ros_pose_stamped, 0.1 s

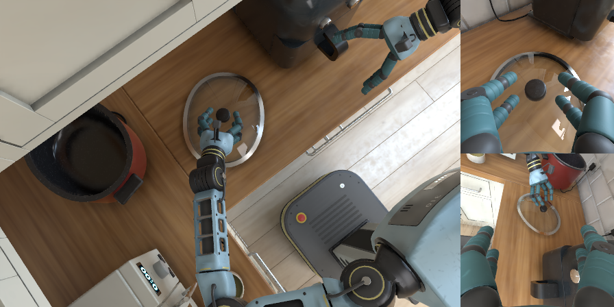R 441 -60 303, 25 74 -63, 93 1 37, 112, tips 19 -66 131, 19 66 131, -19 66 131, -19 -66 131. L 561 223 97, 57 -59 -57, -72 -69 0, 53, tips 19 35 131, 19 -35 131, -19 -35 131, -19 35 131. Camera 336 348 1096, 13 -8 -99, -61 -80 -1
right_pose: {position: {x: 0.4413, y: -0.0599, z: 0.3029}, orientation: {x: -0.579, y: -0.692, z: -0.402, w: 0.157}}
right_gripper: {position: 0.1117}
right_thumb: {thumb_x: 0.0186, thumb_y: -0.0658, thumb_z: 0.1312}
right_index: {index_x: 0.0186, index_y: 0.0657, index_z: 0.1312}
right_middle: {middle_x: -0.0186, middle_y: 0.0657, middle_z: 0.1312}
right_ring: {ring_x: -0.0186, ring_y: -0.0657, ring_z: 0.1312}
left_pose: {position: {x: 0.5607, y: 0.2229, z: 0.0972}, orientation: {x: 0.816, y: -0.347, z: 0.424, w: 0.183}}
left_gripper: {position: 0.0534}
left_thumb: {thumb_x: 0.0186, thumb_y: 0.0350, thumb_z: 0.1310}
left_index: {index_x: 0.0186, index_y: -0.0346, index_z: 0.1310}
left_middle: {middle_x: -0.0186, middle_y: -0.0346, middle_z: 0.1310}
left_ring: {ring_x: -0.0186, ring_y: 0.0348, ring_z: 0.1309}

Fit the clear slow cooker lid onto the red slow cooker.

right_pose: {position: {x: 0.4417, y: -0.0599, z: 0.3027}, orientation: {x: -0.579, y: -0.692, z: -0.402, w: 0.157}}
left_pose: {position: {x: 0.5729, y: 0.2115, z: 0.0803}, orientation: {x: 0.816, y: -0.347, z: 0.424, w: 0.182}}
left_gripper: {position: 0.0536}
left_thumb: {thumb_x: 0.0186, thumb_y: 0.0348, thumb_z: 0.1306}
left_index: {index_x: 0.0186, index_y: -0.0352, index_z: 0.1308}
left_middle: {middle_x: -0.0186, middle_y: -0.0352, middle_z: 0.1308}
left_ring: {ring_x: -0.0186, ring_y: 0.0352, ring_z: 0.1309}
